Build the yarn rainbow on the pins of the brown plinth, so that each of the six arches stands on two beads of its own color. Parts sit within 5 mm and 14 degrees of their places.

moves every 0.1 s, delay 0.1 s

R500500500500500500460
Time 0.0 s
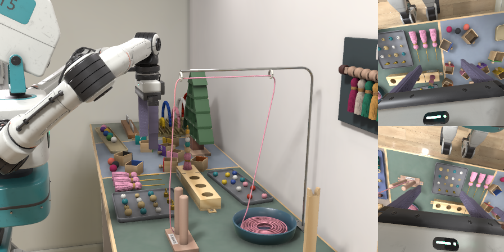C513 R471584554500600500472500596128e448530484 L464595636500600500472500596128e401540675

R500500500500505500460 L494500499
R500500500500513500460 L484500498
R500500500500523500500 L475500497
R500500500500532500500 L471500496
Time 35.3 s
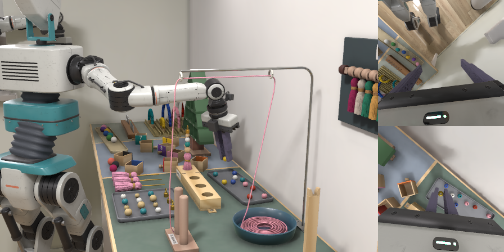C513 R531617636518596521572501431017e444560609 L342567801500600500406500535128e270512783

R472473541503493503500
R470478543503492503500e497498498
R468482544503492503500e498501499
R468484544503492502500e499503500
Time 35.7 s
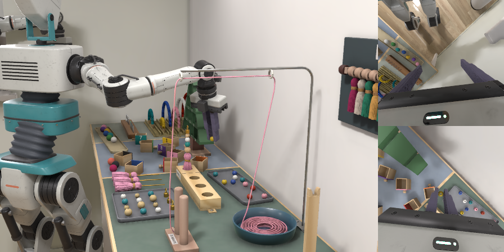C513 R520607651513596525578505438017e442558608 L342567801500600500406500535128e270512783

R468485544503492502500
R467487545502491502500
R466488545502491502500e508499504
R466488544502492501500e509501505
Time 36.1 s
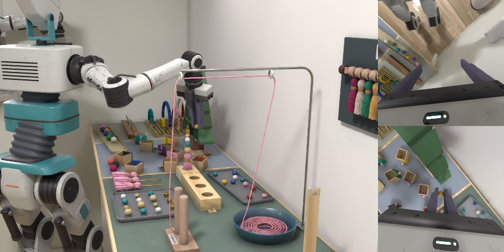C513 R506600671508595529585508448017e443558608 L342567801500600500406500535128e270512783

R467488544501492501500e514498507
R467488543500492501500e518496509
R466487543500492500500e522495514
R466487543500492500500e524493515
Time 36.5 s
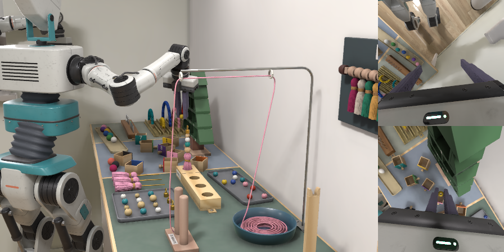C513 R491595690504595530591509459017e449557611 L342567801500600500406500535128e270512783

R467487542500492500500e528491520
R467487542499492499500e533491527
R467486542499492498500e536490535
R467485542498492499500e539489543
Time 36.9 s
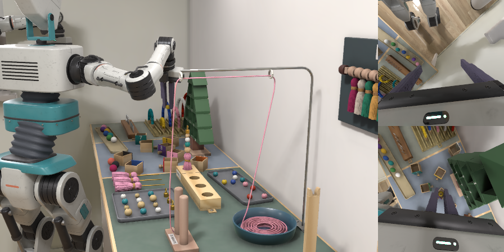C513 R476589708502596529595507470017e462553621 L342567801500600500406500535128e270512783

R467484541498492498500
R468484541498492497500
R469484542498493497500
R469484543498493498500
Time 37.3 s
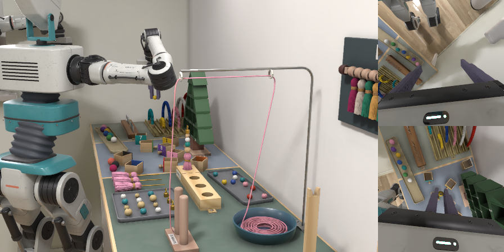C513 R460581729503597525599502483017e481546651 L342567801500600500406500535128e270512783

R470485543498493497500
R471486544498493496500e507484573
R471488546498492496500
R472491547498492497500
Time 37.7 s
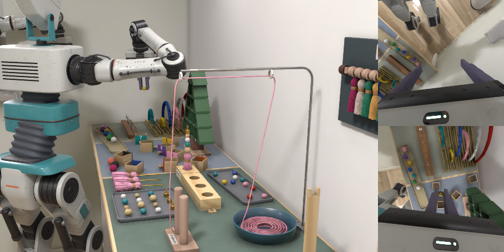C513 R449576746504597522600497492017e486542676 L342567801500600500406500535128e270512783

R474498548499492498500
R476505549500493499500e486490547
R478513549501493499500e485491539
R481520548502493500500e487500532
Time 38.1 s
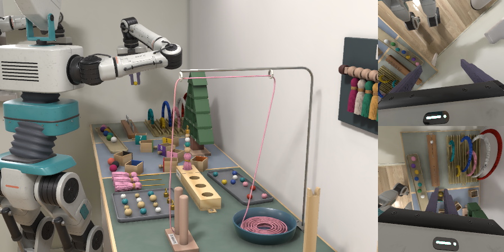C513 R437575767506598519600494503017e481536703 L342567801500600500406500535128e270512783

R484529545503493501500e488509528
R486535542503493502500
R488539538503494503500
R490543535503494503500
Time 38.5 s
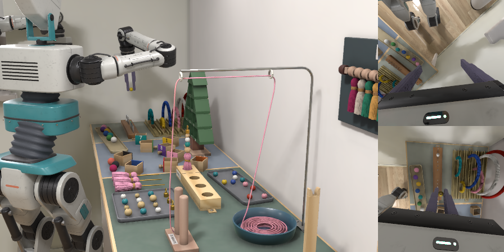C513 R430586786503598521599494513017e475538717 L342567801500600500406500535128e270512783

R491546532503495503500
R492547530503495503500
R493545527503496503500
R494543523503496502500
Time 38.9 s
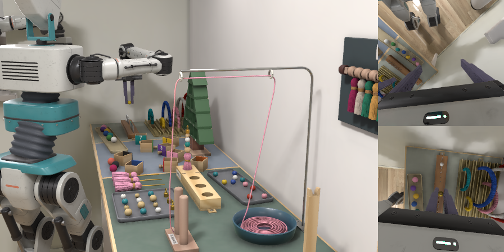C513 R425605801497597524598498521017e470548724 L342567801500600500406500535128e270512783

R496533516503497502500
R498521510
R500510504
R500503501
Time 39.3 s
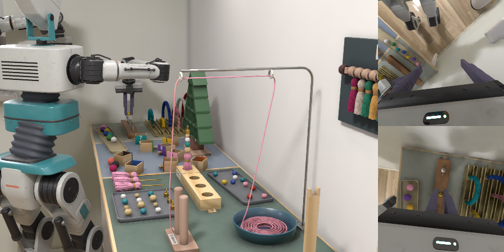C513 R423619808493596526597500524017e467556727 L342567801500600500406500535128e270512783

hold
hold
R501504500
R500508501
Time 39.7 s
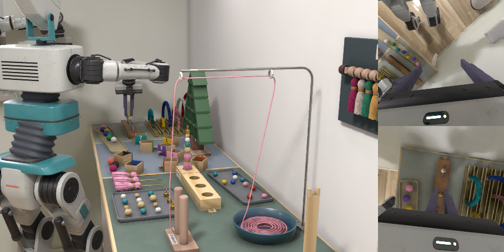C513 R423620809493596527597500524017e467556727 L342567801500600500406500535128e270512783

R500510501
R500511500
R500514500
R500517500
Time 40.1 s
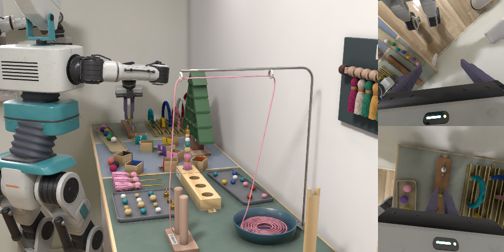C513 R423625809493596527597500524017e467558727 L342567801500600500406500535128e270512783

R500516500
R500512500500499500510
R500506500
R500502500500500500500
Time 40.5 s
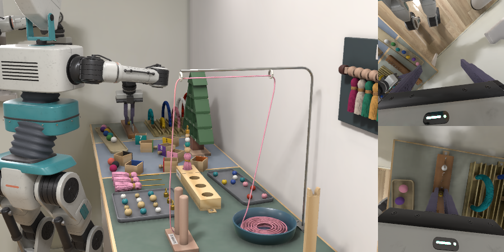C513 R423631809493596527597500525027e467561727 L342567801500600500406500535128e270512783

hold
hold
hold
R500487500
R500473500
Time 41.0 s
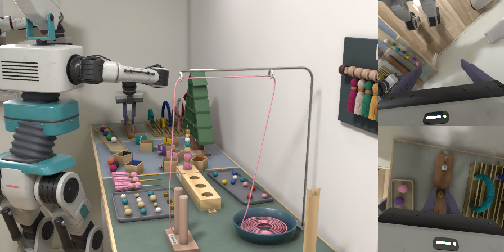C513 R423631809493596526597500525027e467561727 L342567801500600500406500535128e270512783

R500463499
R501458497
R503452493499502499500
R505448488499503499500
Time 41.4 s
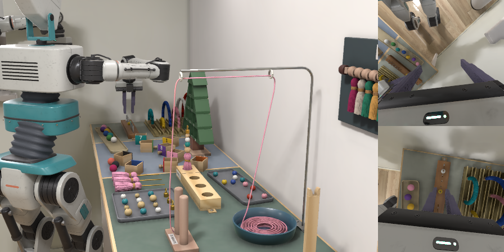C513 R423614808493596527597500525027e468555727 L342567801500600500406500535128e270512783

R507448481499504498500
R510451475499504498500
R513457469499506498500
R516462463499507498500
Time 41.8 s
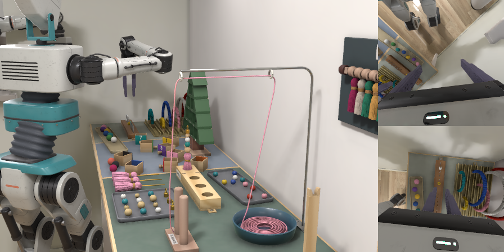C513 R427591799497596527598498518027e471544723 L342567801500600500406500535128e270512783

R518467459499508499500
R520473455498509499500
R522479452498509499500
R523484451498509500500
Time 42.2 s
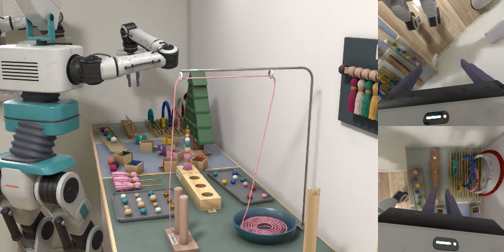C513 R436577778504597526600495504027e479538707 L342567801500600500406500535128e270512783

R525490450498510500500
R526494450499510501500
R526498450499510501500
R527501450499510502500
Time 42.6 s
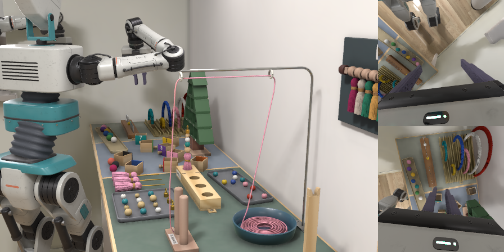C513 R447573756506597524599496490027e485539686 L342567801500600500406500535128e270512783

R528504450499509502500
R528507450499509502500
R528509451499509503500
R529511453499509503500
